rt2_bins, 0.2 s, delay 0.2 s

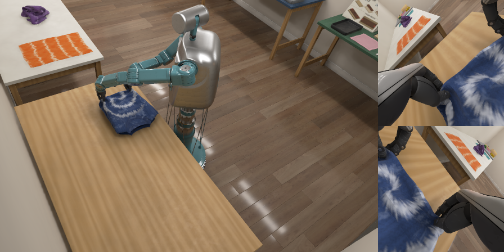R 445 -53 66, -17 12 -98, 79 -58 -21, 2, tips 15 40 123, 22 56 125, 4 58 125. L 595 92 66, -13 15 -98, -66 73 20, 0, tips 21 -41 123, 18 -58 126, 4 -54 124. Base. Camera 35 1504 1504, -3 -67 -75, -99 -9 12

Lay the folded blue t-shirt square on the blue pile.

0 129 127 129 128 127 128 203 128 125 128 128 130 128 128 130 128 128 127 129 128 128 128 202 127 132 128 129 126 128 128 127 128 128 128 128
